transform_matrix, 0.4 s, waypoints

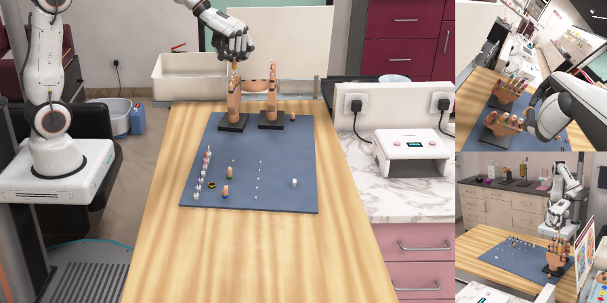R 606 273 242, 11 -3 -99, 95 -28 11, 0, tips 25 52 154, 26 78 156, 9 64 89, -14 60 80, -31 59 73. Base. Camera 714 -1308 823, -8 86 -50, 100 8 -2
matrix: 0.280 0.954 0.109 0.606 0.960 -0.278 -0.034 0.273 -0.002 0.115 -0.993 0.242; gripper: 0.000; thumb: 0.025 0.052 0.154; index: 0.026 0.078 0.156; middle: 0.009 0.064 0.089; ring: -0.014 0.060 0.080; little: -0.031 0.059 0.073
base: 0.000 0.000 0.000

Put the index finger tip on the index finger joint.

matrix: 0.287 0.952 0.106 0.605 0.958 -0.287 -0.023 0.313 0.008 0.109 -0.994 0.236; thumb: 0.026 0.063 0.149; index: 0.028 0.069 0.152; middle: 0.009 0.063 0.090; ring: -0.014 0.060 0.079
